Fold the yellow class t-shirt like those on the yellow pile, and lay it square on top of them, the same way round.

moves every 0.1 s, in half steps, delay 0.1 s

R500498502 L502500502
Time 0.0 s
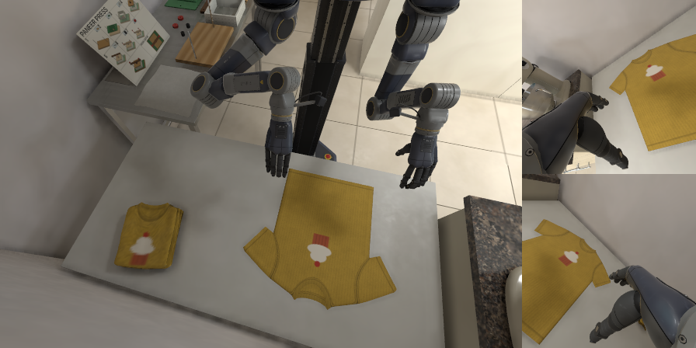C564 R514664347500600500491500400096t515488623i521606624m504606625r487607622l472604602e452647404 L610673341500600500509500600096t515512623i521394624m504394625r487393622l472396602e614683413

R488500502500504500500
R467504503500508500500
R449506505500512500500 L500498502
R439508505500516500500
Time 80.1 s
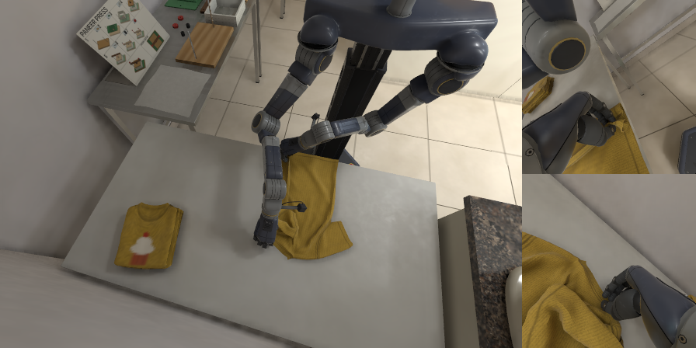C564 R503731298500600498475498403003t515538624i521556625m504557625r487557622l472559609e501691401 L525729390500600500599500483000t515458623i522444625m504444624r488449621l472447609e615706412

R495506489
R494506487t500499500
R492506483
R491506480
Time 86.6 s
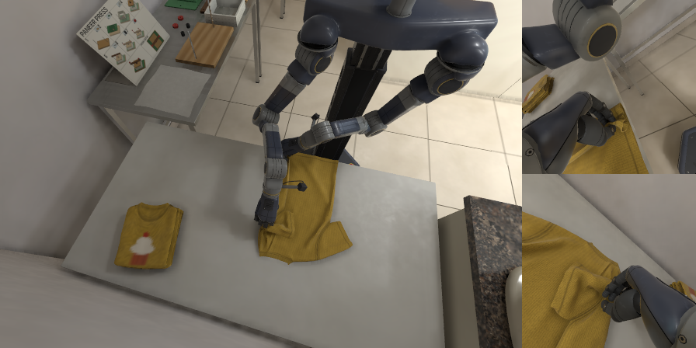C564 R504727313499600500475500403005t515537624i521557626m504558626r487558622l472560609e500696413 L525729389500600500599500483000t515458623i522444625m504444624r488449621l472447609e615706412

R501500462
R499500462m500500499e489478464
R500502460
R502504460
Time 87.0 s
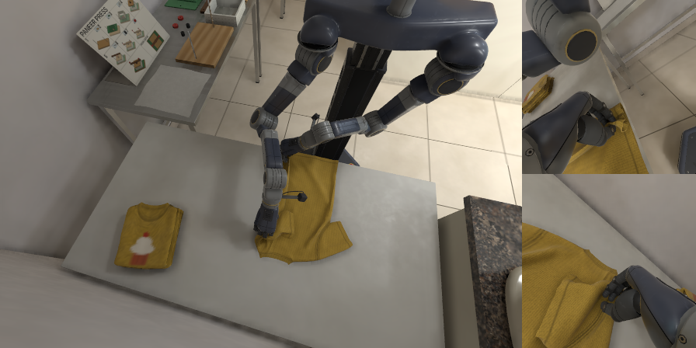C564 R504728304500600500475500403006t515536624i521557625m504557625r487558622l472560609e499692405 L525729389500600500599500483000t515458623i522444625m504444624r488449621l472447609e615706412

R501504462
R499506465
R500504470
R502502472
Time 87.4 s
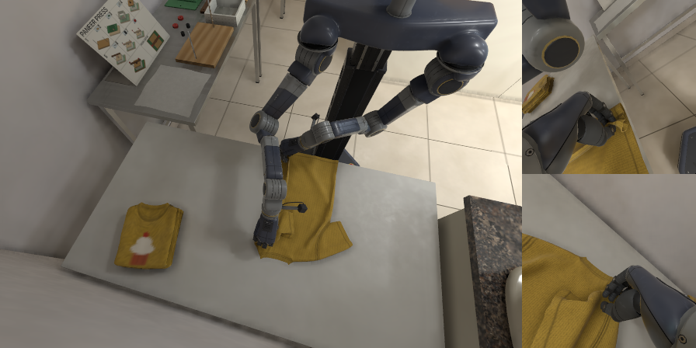C564 R503729297500600500475500403006t515536624i521557625m504557625r487558622l472560609e499689400 L525729389500600500599500483000t515458623i522444625m504444624r488449621l472447609e614706412

R501500478
R500500484
R499494490
R499484496
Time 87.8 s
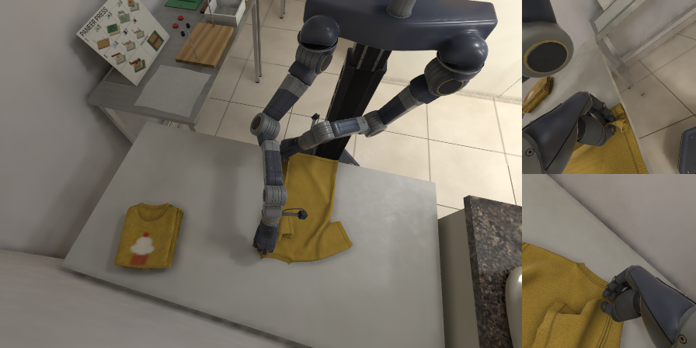C564 R503730292500600500475500403006t515536624i521557625m504557625r487557622l472560609e500686395 L525729389500600500599500483000t515458623i522444625m504444624r488449621l472447609e614706412

R499470504
R499460508t500496500i500505500m500505500r500505500l501504500
R498460516500496500500t500488500i500512500m500512500r501510500l500510501
R497462524500490500500r501510500l500510500e480492515
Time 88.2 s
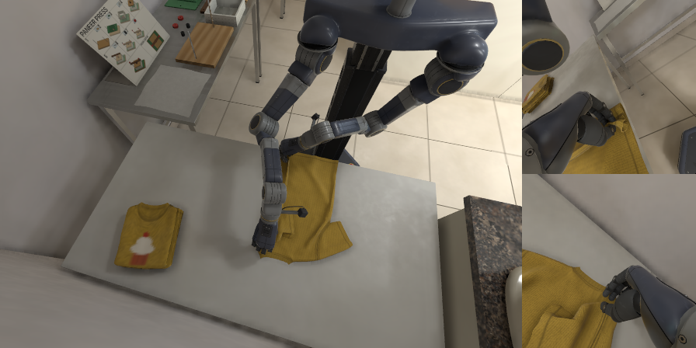C564 R502722293500600500476500403016t515532624i521562625m504563625r487562622l472565609e498685395 L525729389500600500599500483000t515458623i522444625m504444624r488449621l472447609e614706412

R498460530500488500500r500507500l500507500
R497456534500486500500
R497460532500486500500
R498466526502490500500r500501500
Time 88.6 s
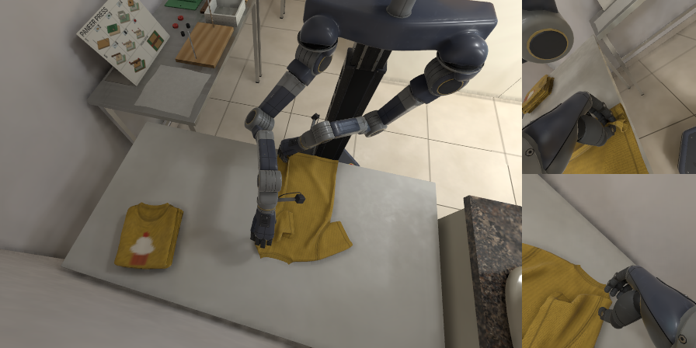C564 R501714299500600499485499401030t515525624i521569625m504569625r487569622l472572609e495684399 L525729389500600500599500483000t515458623i522444625m504444624r488449621l472447609e615706412

R500480514502494500500
R501492504
hold
hold
hold
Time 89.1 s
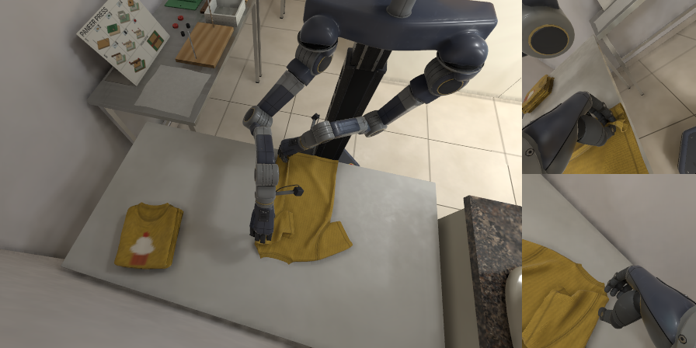C564 R501711301499600500489500401030t515524624i521569625m504569625r487570622l472572609e493683401 L525729389500600500599500483000t515458623i522444625m504444624r488449621l472447609e615706412

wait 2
R518496501500498500500t500493500i500507500m500507500r500507500l500507500 L504500499t501492497l500499500
R535492499500496500500 L507500497498498502500t501499499i499503499m500499500r500496500l500495500
R543492498500494500500 L508498497t500508501i499496500m500495501r500491500l499492500
R545492496500492500500 L508496501500500500500t500509502r500491500l500493500
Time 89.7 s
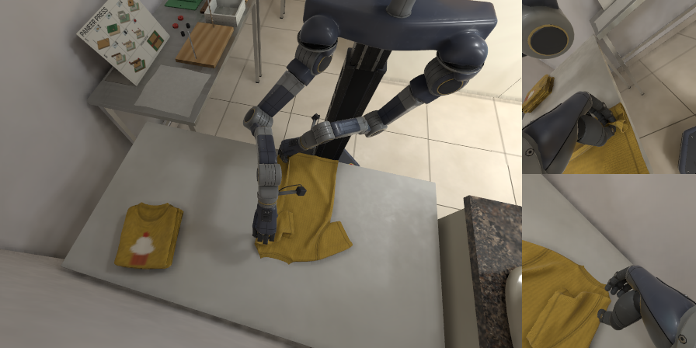C564 R504710301500600500490500400040t515519624i521574625m504575625r487575622l472577609e494684400 L525729389500600500599500484000t515458623i521444625m504444624r488448621l472446609e615706412

R547494497500492500500 L508494501t500514501i500490500m500492500r500490500l500491500
R549494497500492500500e504494486 L508494499t500506501i500495500m500497500r500496500l501494500
R553494495500492500500 L508490499t500510500i500490500m500490500r500490500l501490500
R555494494500492500500 L508484499t500510500i500490500m500489500r500489500l500488500
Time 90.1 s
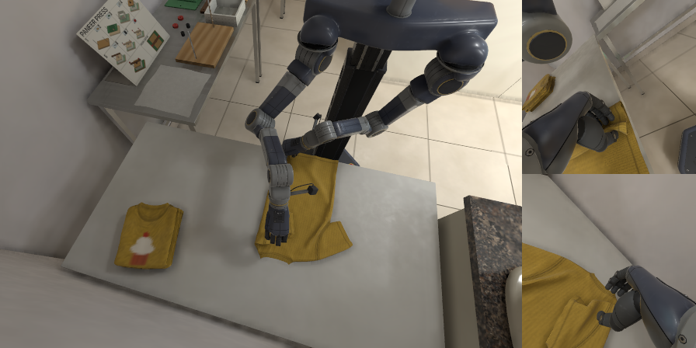C564 R514709300500600500496500400044t515517624i521576625m504576625r487577622l472579609e495683397 L527728389500600500599500484020t515471624i521436625m504436625r488436621l472435609e616707412

R557496496500490500500 L510476499m500491500l500490500
R557496494500490500500 L512470498
R559498494500490500500 L521470495
R559498494500490500500 L533472493
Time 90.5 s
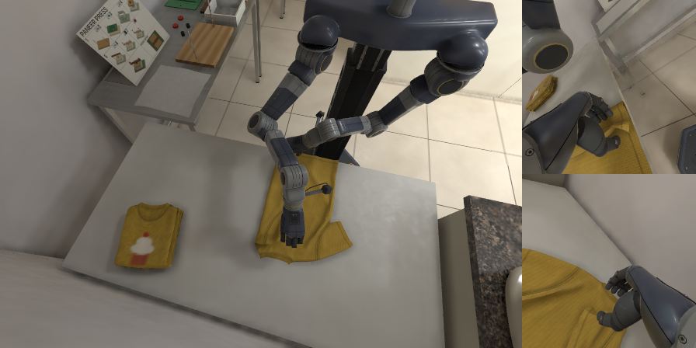C564 R526708299500600501503501400044t515517624i521576625m504576625r487577622l472579609e498683393 L529723388500600500599500484039t515480624i521426625m504426625r488426621l472423609e615706412

R559498494500492500500 L544472492
R559500494500492500500e515492478 L550472489
R559502494500490500500e515492478 L554474488
R558506492500492500500e520494477 L557478486
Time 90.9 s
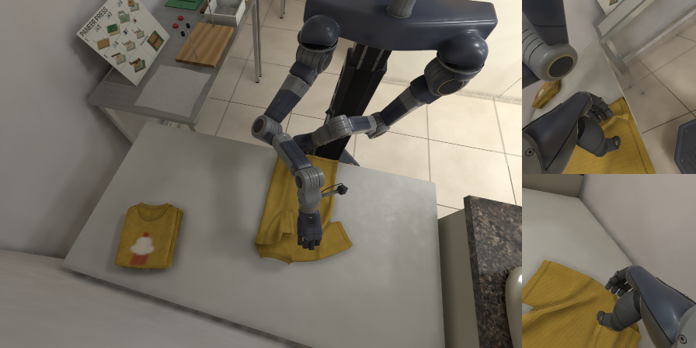C564 R541709297499600501511501401044t515517624i521576625m504576625r487577622l472579609e503681387 L539716385500600499599500484040t515481624i521426625m504426625r488425621l472423609e619708411

R558510492500492500500 L559486486
R555512494500492500500 L561494484
R555514494500492500500 L563500485
R553518493502492500500 L563504485
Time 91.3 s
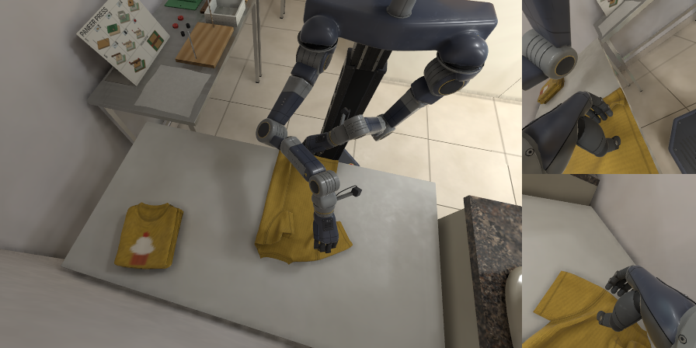C564 R553711295499600501518501402044t515517624i521576625m504576625r487577622l472579609e508681382 L552714382500600500599500484040t515481624i521426625m504426625r488425621l472423609e627710410

R549518493502494500500 L561508484
R545518494500494500500 L561512486500500500500
R543518494500494500500 L556516488
R541518496500494500500 L552518487
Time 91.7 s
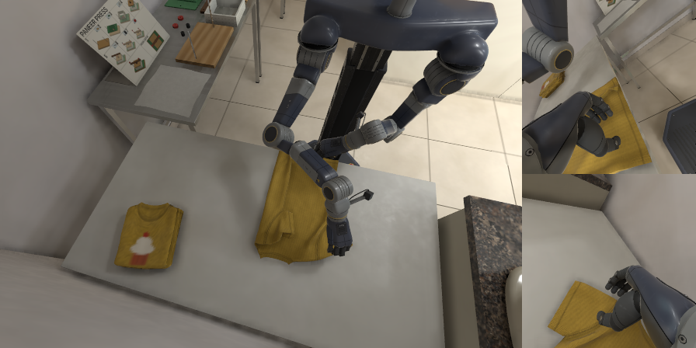C564 R564716293499600503523503403044t515517624i521576625m504576625r487577622l472579609e514681379 L566716378499600499599501484040t515481624i521426625m504426625r488425621l472423609e639712409

R537516495500494500500 L546520488
R531516496 L540520492500500500500
R518508499500498500500 L523512497
L508502499
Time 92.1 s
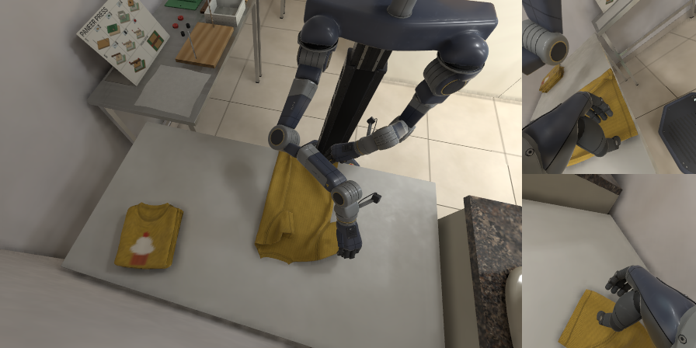C564 R571720292499600503526503404044t515517624i521576625m504576625r487577622l472579609e518681377 L575721376499600500599501484040t515481624i521426625m504426625r488425621l472423609e648712410

L500500500500500500500
hold
hold
hold
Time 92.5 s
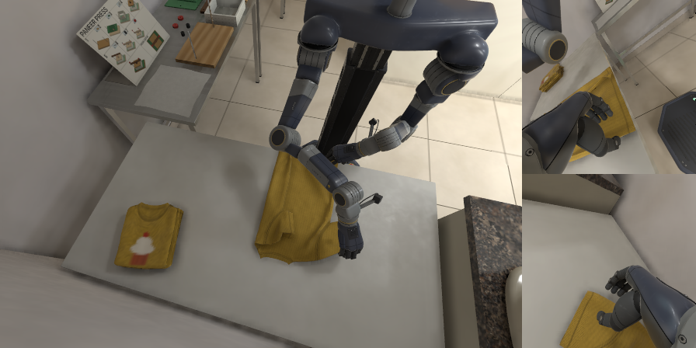C564 R571720292499600503527503404044t515517624i521576625m504576625r487577622l472579609e518681377 L575721375499600500599501484040t515481624i521426625m504426625r488425621l472423609e648712410

R499518504e495502503 L500516500t500497500r500504500l500504500
R497536504 L499532496t501492499i500503500m500501500
R497540504 L498536498t500498500i500501500
R500536502 L500532500t500495499i500503500m500502500
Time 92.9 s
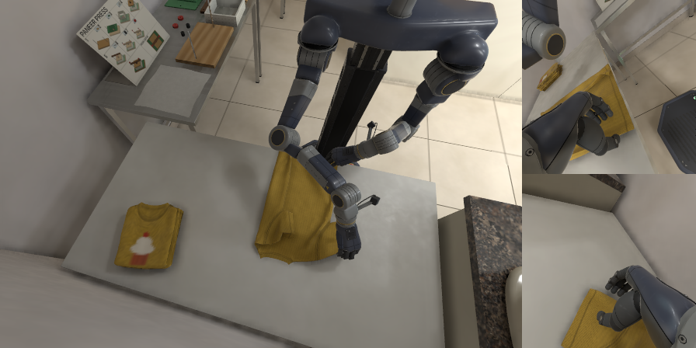C564 R571725292499600503527503404044t515517624i521576625m504576625r487577622l472579609e518682378 L575725375499600500599501484034t515476624i521427625m504426625r488429621l472427609e650712410

R502528502 L502526502t500501500m500503500
R502520502 L502518502t500498500m500501500
R500514502 L500514502t500494499i500503499m500502499
R500510502 L500510500t500499500i500501500m500501500r500505500l500505500
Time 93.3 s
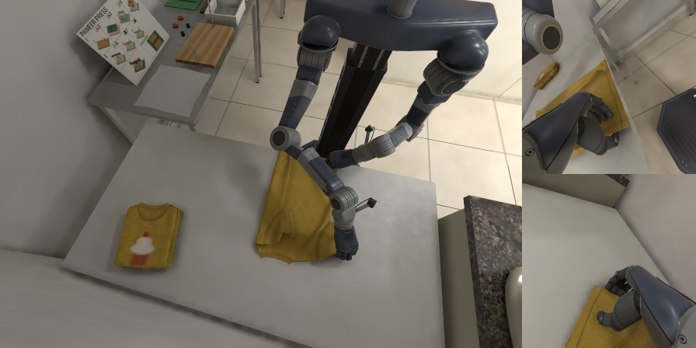C564 R571731292499600503527503404044t515517624i521576625m504576625r487577622l472579609e519684379 L575731375499600500599501484029t515473624i521430625m504429625r488429621l472427609e655712411

L502506500t500503501i500500501r500500501l500501500
R500504502t500502500i500498500m500498500r500498500l500498500 Lt500505501i500499501m500500501r500499500l500499500
R500504502500500500500t501506499m500499500r500494500l500494500
Rt501511499i500496500m500498500 L502506500i500498500
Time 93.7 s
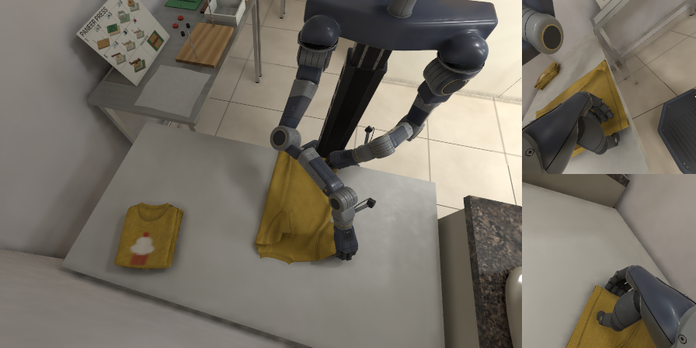C564 R571731292499600502527502404041t515519624i521575625m504575625r487575622l472576609e519684379 L575731375498600500599502484031t515476624i521431625m504430625r488430622l472428609e655712411

R499504504500500500500t501514498i500494500m500498500
Ri500493499m500497499r500498500l500498500 Lt500499500i500499500r500503500l500503500
R499504504500500500500t500508498i500493499m500496499r500497500l500497500 Lt500495499i500502500m500501500r500506500l500506500
Rt500505499i500494499m500496500r500496500l500496500 L500506502t501490498i500504499m500502499
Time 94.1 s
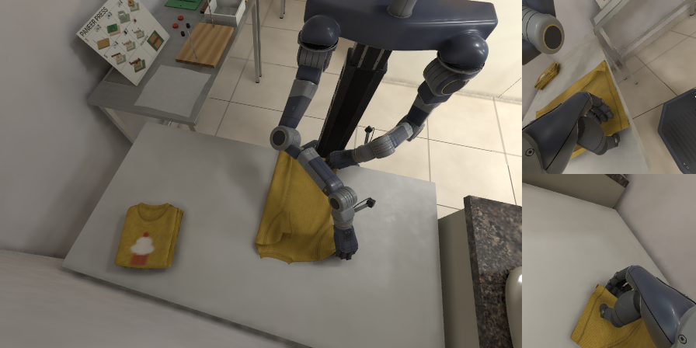C564 R571731292499600502527502404025t516531623i521570625m504572624r487570622l472572609e519685380 L575731375498600500599502484031t515476624i521431625m504430625r488431621l472429609e655712411

Rt500504499m500497500 L498506502t501487497i500506499m500503499
R500502502500500500500t500504500i500496500m500497500r500497500l500497500 L498504502
Rm500497500r500497500 L498504502i500504500m500502500r500501500l500501500
Rt500504500i500497500m500497500r500497500l500497500 L497504504t500497500i500503500r500502500l500502500
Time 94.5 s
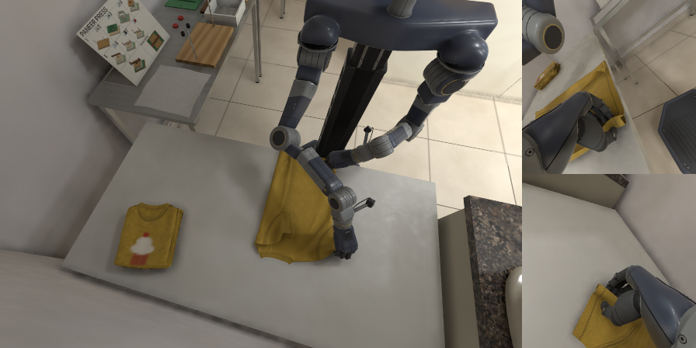C564 R571732292500600501527501404016t516535622i521565624m504568624r487566622l472568609e519685380 L574731375499600500599501484014t516463621i521436624m504433624r488435621l472433609e654712411

R500502502500500500500t500504499i500497500m500497500r500497500l501497500 Li500503500m500502501l500502500
Rt500504499i500497500m500497500r500497500l501497500 L498504502t500497500r500502500l500502500
Rt501504499i500497500m500497500r500497500l500497500 L498504502t500497499i500503499m500502500r500503500l500503500
R499502504i500497499 L497504504t500497499i500503500m500502500
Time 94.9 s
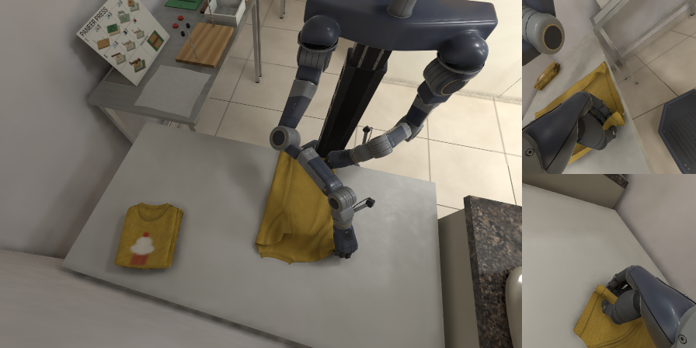C564 R571732292500600501527501404009t516539622i521561624m504564624r487562622l473564609e519685380 L573731375499600500599501484007t516461622i521440624m504437624r488438621l472436609e654712410

R499502504500500500500t500503499i500497499m500498500r500498500l500498500 Lr500502500l500502500
Rm500498500r500498500l500498500 L498502502
R502502502498500500500t500503500i500498500 Lt500498500i500501500m500501501r500502500l500502500
Li500501500
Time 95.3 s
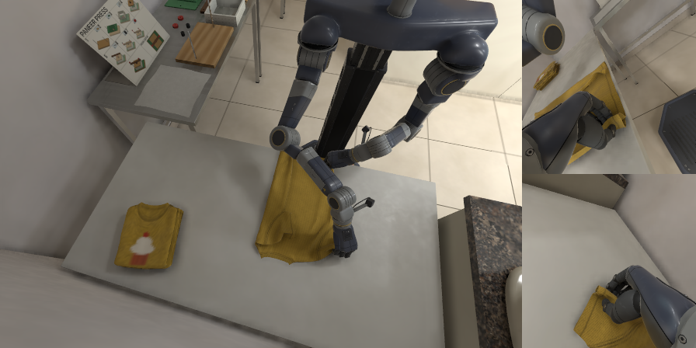C564 R571732292500600501527501404005t516541621i521559624m504562624r487560622l472562609e518685380 L572731375499600500599501484003t516459621i521443623m504439624r488440621l472438609e653712410

R500500502i500498500m500499500r500499500l500499500 L502500502i500501500r500502500
Rt501504499i500497500m500498500r500498500l500498500 Lt500497500i500502500m500501500l501502500
R500498502 L502500502r500502500
R500498502t501504499i500496499m500498500r500498500l500498500 Lt500496499i500503500m500502500l500502500
Rt501505499r500498500 Li500504499m500502500r500502500
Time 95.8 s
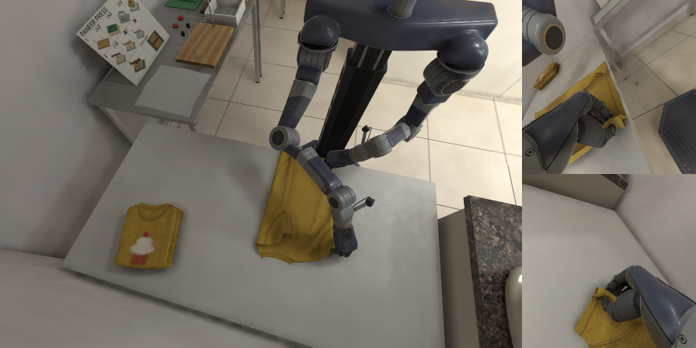C564 R571731292500600500527500404002t516541622i521558624m504559624r487557622l472559609e518686381 L572731375499600500599501484001t516458622i521443624m504441624r488444621l472442609e653712410

Ri500496499m500498500 L500500502t500496499m500502500l500502500
Rl500499500 Lt500495499i500504499m500502500r500502500
Rt501506498i500495499m500498499r500498500l500498500
Li500505499l500501500
Rm500498500 L502500502t500494498m500502500r500501500l500501500
Rm500498500 Li500506498m500502499r500501500l500502500
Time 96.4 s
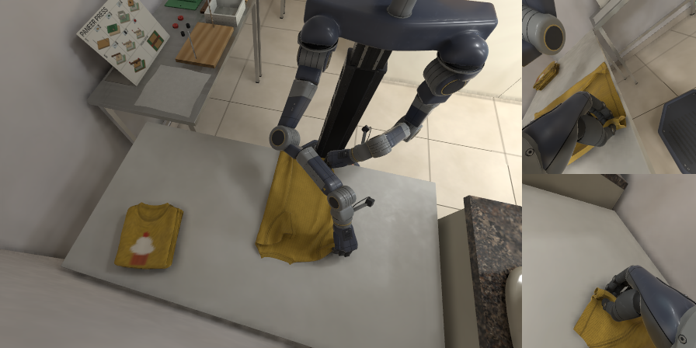C564 R571731292500600500527500404001t516541622i521558625m504558624r487555622l472557609e518686381 L572731375499600500599501484000t516458622i521443625m504443625r488446621l472444609e653712410

Rt500507498 Lm500503499r500502500
R500498502i499494498r500499500l501499500
R498488502 L500494502500500498500
R495478503500502498500m500498499 L500488502499500496500
R493472503499504496500t501508497 L496486501497500493500t500493497
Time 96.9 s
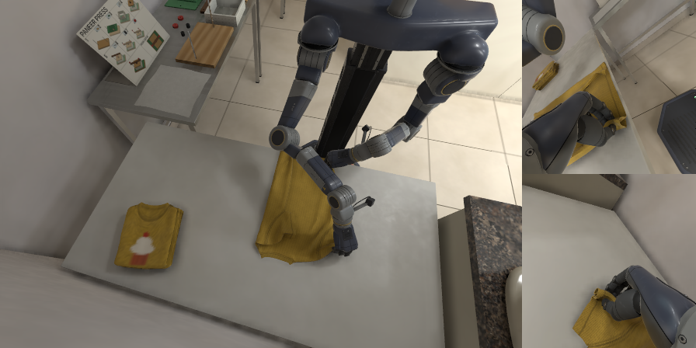C564 R571730292500600500527500404001t516542623i521558625m504558625r487554622l473556609e518685381 L573730375500600500599500484000t516458623i521443625m504444624r488448622l472446609e652712410

R489468505499504496500 L493484503499500494500
R487466506499502496500 L491484505499500494500
R483464508499504494500 L489486505497500492500t500493498
R480464509499506492500e479496509 L489486505497500490500
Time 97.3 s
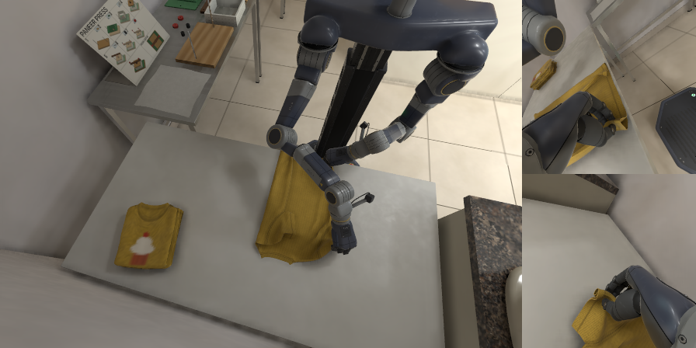C564 R568722293505600499523498403001t516542623i521558625m504557624r487554622l473556609e515685382 L571727376506600498598493484000t516457622i521443625m504444624r488448622l472446609e644713410

R479462509497506490500 L487486504497502490500
R473460508497506490500 L487486506497502490500i499506498e453496505
R470462512499506490500 L487486506495500489500
R468462512497508490500 L485488506496500487500
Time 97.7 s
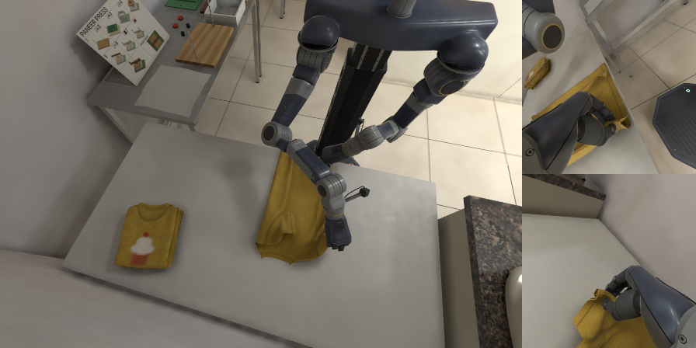C564 R563714295511599497519495402001t516542623i521558625m504557624r487554622l473556609e511685385 L569724376514599496598486483000t516457623i521443625m504444624r488448621l472446609e637712410

R464464513497508490500 L483490506498502488500i500507498
R462468513500508488500 L483490506498502488500
R462472513500508486500 L483490506496502487500l500501500
R460476512498510484500 L481490507496502485500
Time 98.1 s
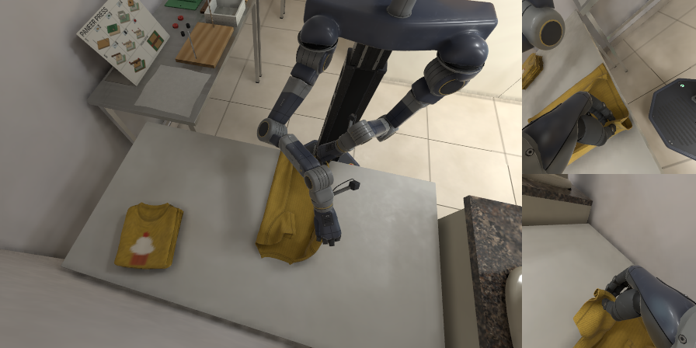C564 R555707297520598495512493401001t515542623i521558625m504557624r487554622l473556609e507687389 L565722377523597494595476483000t516457623i521443625m504444624r488448621l472446609e627710410

R458478514499512482500 L481492507496502485500r500501500
R455480516499512482500 L481494507496500485500
R455484516499510482500e486510530 L481494507496500485500
R455492516501510482500e488510531 L479496507496502485500
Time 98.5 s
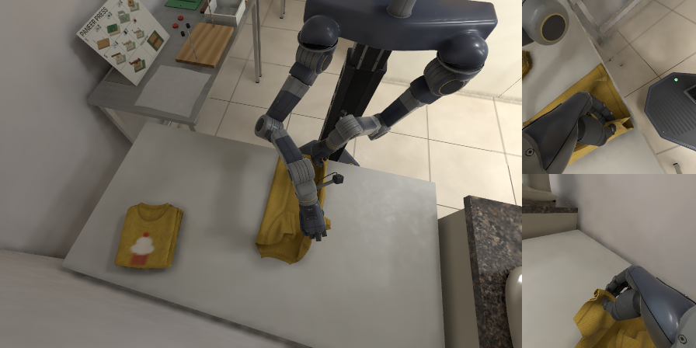C564 R544702300535593491501490400001t515542623i521558625m504557624r487554622l473556609e503691398 L560720379536593491591463483000t516457623i521444625m504444624r488449622l472447609e616707410

R454498514501512482500e494514531 L479500507496502487500
R453508516501512482500 L479502507498502488500
R453516516503510482500 L481502507498502486500
R453524516503510482500 L481504507496500485500
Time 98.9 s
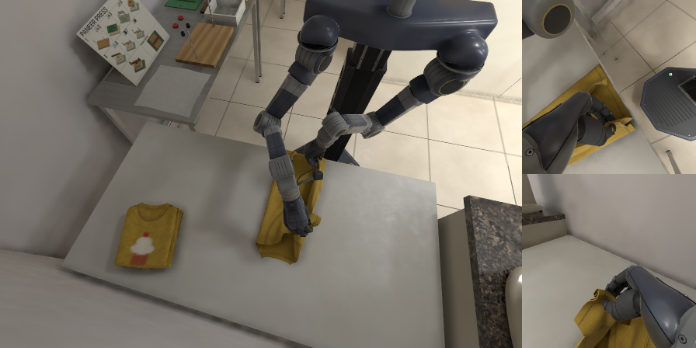C564 R535703303546588488492491401001t515542623i521558625m504557624r487554622l473556609e502693404 L556720380545589489587454482000t516457623i521444625m504444624r488449622l472447609e611704410

R456526514501510482500 L481506505496500487500
R460526514500508484500 L483506506497502490500
R462526513502508486500 L485506506497502490500
R466526511502508486500 L487508506497500490500
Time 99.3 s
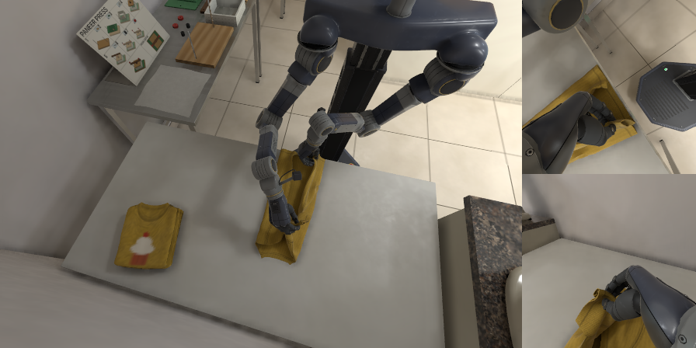C564 R525709306556581486484494401001t515542623i521558625m504557624r487554622l473556609e504698411 L552721381554583486582445483000t516457623i521444625m504444624r488449622l472447609e605701409

R470526510502506488500 L487508504497500490500
R472528510501506490500 L489508505497502492500
R474528510501506490500 L491508505499502494500
R479526509501504490500 L491508505499500494500
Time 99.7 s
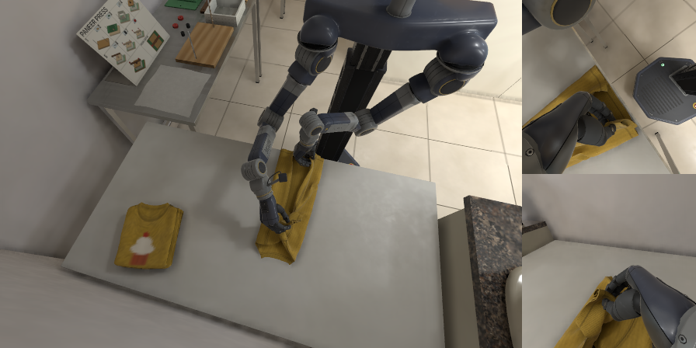C564 R518715308563576484479497402001t515542623i521558625m504557624r487554622l473556609e506700414 L549723381560578484577438483000t516457623i521444625m504444624r488449622l472447609e601699409

R481526507501504490500 L493508503499500494500
R483524506501504492500 L495508503499502494500
R487520506501504494500 L495508503499502494500
R495510505
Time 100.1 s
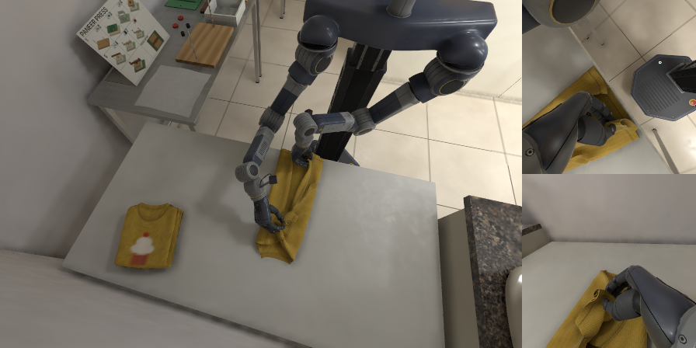C564 R514721309568571483476500403001t515542623i521558625m504557624r487554622l473556609e507701416 L547725382564575483573434483000t516457623i521444625m504444624r488449622l472447609e599697408

hold
hold
hold
hold
R502500500
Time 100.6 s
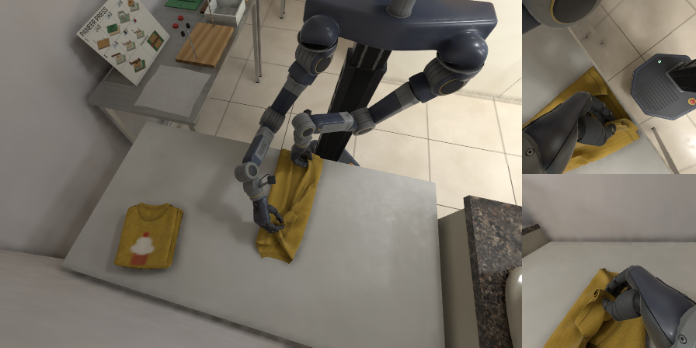C564 R514722309568571482475500403001t515542623i521558625m504557624r487554622l473556609e508702417 L547726382565574483573433483000t516457623i521444625m504444624r488449621l472447609e599697408

hold
R504498501
hold
hold
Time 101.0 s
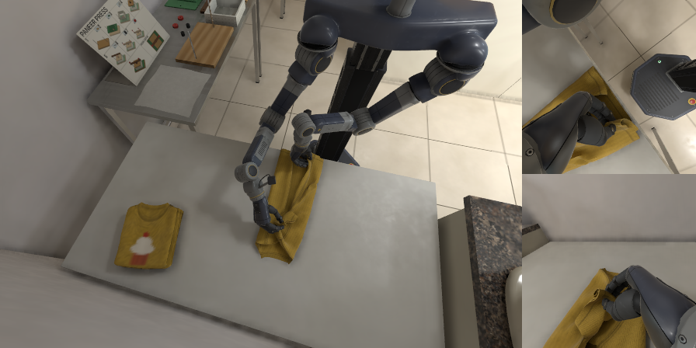C564 R514722309568571482475500403001t515542623i521558625m504557624r487554622l473556609e508702417 L547726382565575483573433483000t516457623i521444625m504444624r488449621l472447609e599697408

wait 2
R510484497498498500500e490494497 L504496501500498502500
R521470493496494499500 L506492499501498506500
R530462488492492501500 L510490499501500508500
R536460485490492501500 L512490498501500508500
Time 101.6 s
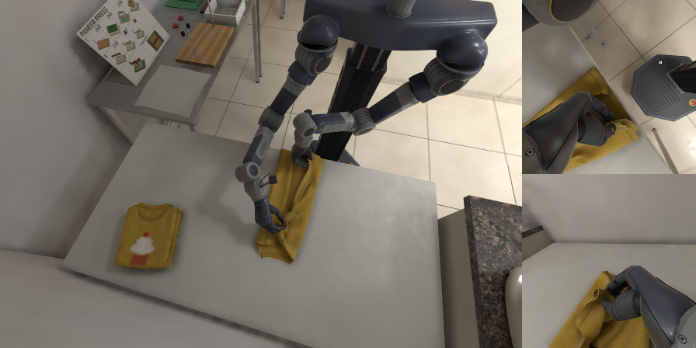C564 R516719308569571483477499403001t515542623i521558625m504557624r487554622l473556609e506701416 L547725382563576484574435484000t516457623i521444625m504444624r488449621l472447609e599697408

R543460484490492501500 L515488496501498508500
R549464483490490501500 L517488496501498510500
R555470482490490501500 L519488497502498512500
R559476482488490500500 L521488495504498515500
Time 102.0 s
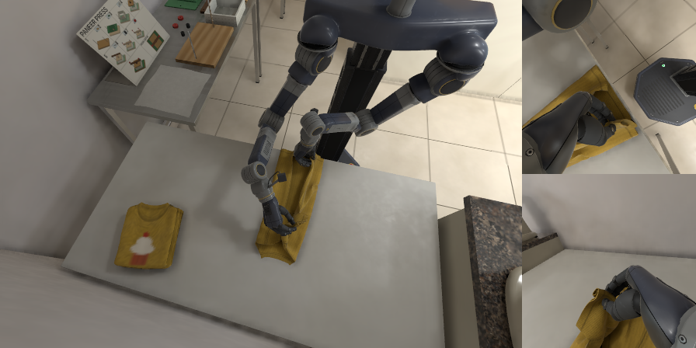C564 R525711304570570482484491402001t515542623i521558625m504557624r487554622l473556609e507700413 L550723381558580485579441484000t516457623i521444625m504444624r488449621l472447609e602700408

R563480481488490498500 L523488493504498515500
R567484481488490498500 L527490492502498514500e523514507
R565494483488490498500 L527492492502500514500
R561502484486492496500e512502490 L525496493502500512500
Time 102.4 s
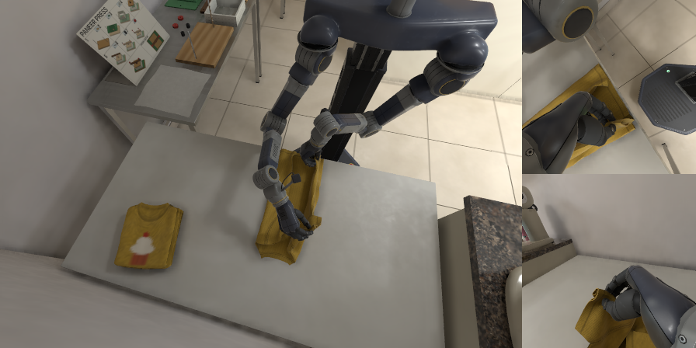C564 R539706300571568482492483402001t515542623i521558625m504557624r487554622l473556609e509700409 L555721379548587488585450484000t516457623i521444625m504444624r488449621l472447609e608703409

R552512487489492494500 L525498495503500510500
R548522489491492495500 L523500495503500510500
R542524490490494497500 L521502495503500508500
R531522494490496497500 L517502496503500507500
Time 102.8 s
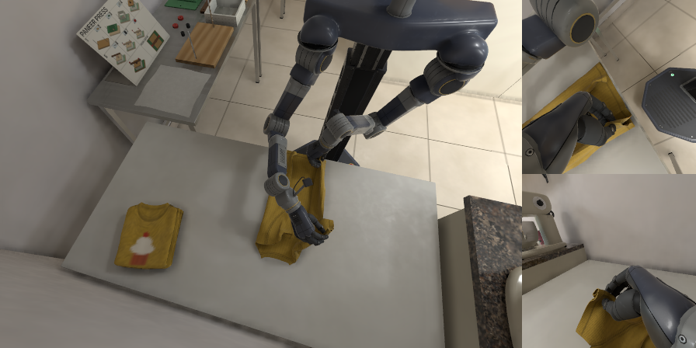C564 R551709296575564481498474403001t516542623i521558625m504557624r487554622l473556609e512701407 L559720378540591489590459483000t516457623i521444625m504444624r488449621l472447609e614706410

R510516499495498493500
R491512505497502490500 L497500504499500496500
R479510507498502488500 L489502507497500492500
R473512508498500488500 L487502506497500492500
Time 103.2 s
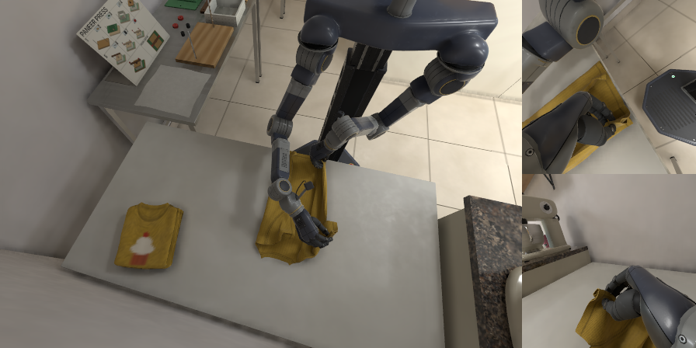C564 R553713296578559480498470405001t516542623i521558625m504557624r487554622l473556609e515702407 L561721377538592490590460482000t516457623i521444625m504444624r488449621l472447609e615707409

R468510510498500486500 L487502506497500492500
R466508511498502486500 L487502506497500492500
R462504513500502486500 L485504506497500492500
R456502514502502486500 L485504508497502490500
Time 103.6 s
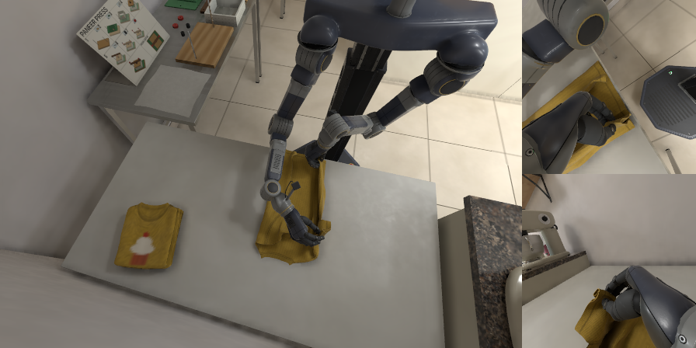C564 R546715297584550478494469405001t516542623i521558625m504557624r487554622l473556609e516703409 L558721378545589488587454483000t516457623i521444625m504444624r488449621l472447609e611705409

R453502516502502486500 L485502508497502490500
R453504516502502488500 L483502506497500490500
R453502516503502490500 L483504506499502490500
R453500516503502490500 L483506508499502490500
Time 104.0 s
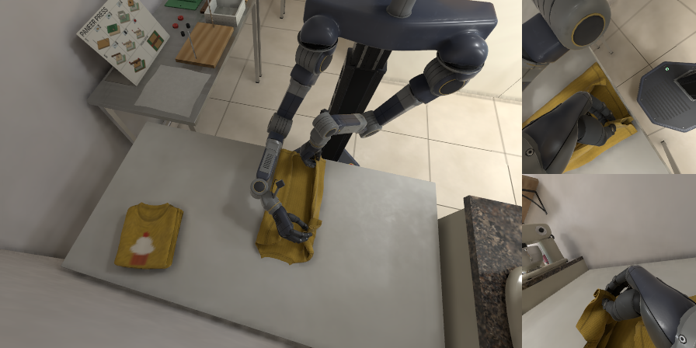C564 R536716300588541477489471405001t516542623i521558625m504557624r487554622l473556609e515703410 L554722379552584486583446483000t516457623i521444625m504444624r488449621l472447609e607702409

R455500516505504493500e481494503 L485506508497502490500
R457502516507504493500 L485506508497502492500
R459502516507502493500 L485506506497500492500
R462500515505502495500 L487506506497500492500
